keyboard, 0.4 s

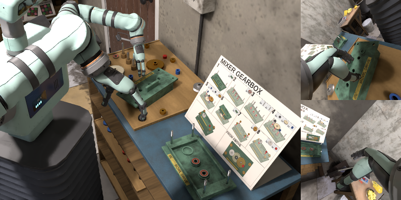R -63 536 591, 0 100 0, 93 0 -37, 81, tips 13 -10 103, 18 89 104, 3 90 105. L -51 890 1228, 1 100 -1, -30 1 95, 44, tips 12 -11 105, 20 -67 105, 5 -68 106. Base. Camera 1848, 0 65 76, 100 0 0

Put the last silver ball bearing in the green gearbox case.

L> a42 w85 e6
